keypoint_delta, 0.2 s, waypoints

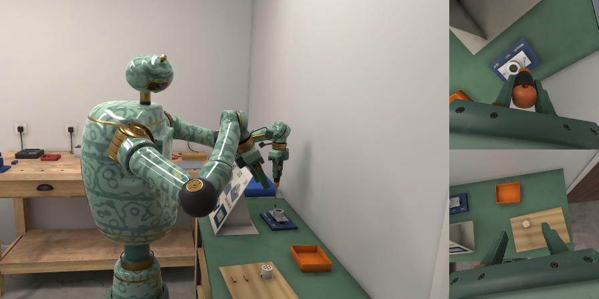R 128 334 1073, 46 88 12, 25 0 -97, 62. L 263 465 1615, 0 100 0, 61 0 79, 33. Base. Camera 686, 1 21 98, 100 -4 0

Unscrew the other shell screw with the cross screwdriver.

R500500500 L500514501482499472518499527 B500500500
